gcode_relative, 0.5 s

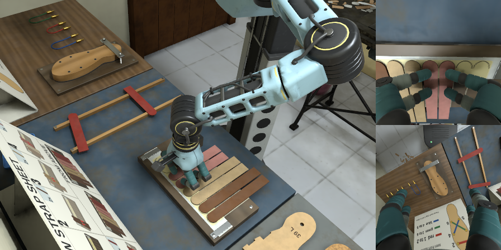R 490 -27 1149, 0 0 -100, 0 100 0, 112, tips 19 -66 131, 19 66 131, -19 66 131, -19 -66 131. L 307 462 839, -5 -3 -100, 44 -90 0, 20, tips 19 18 109, 19 -18 109, -19 -18 109, -19 18 109. Base. Camera 475 974 1590, -21 -66 -72, -97 24 6

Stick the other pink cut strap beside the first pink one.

T1 G91 G1 X-0.6 Y-0.8 Z0.2
T2 G91 G1 X-0.2 Y-0.6 Z-6.5 A0.0 B0.0 C0.0 S20.8
T2 M100 (thumb) 0.0 1.4 0.4
T2 M100 (ring) 0.0 1.1 -0.4
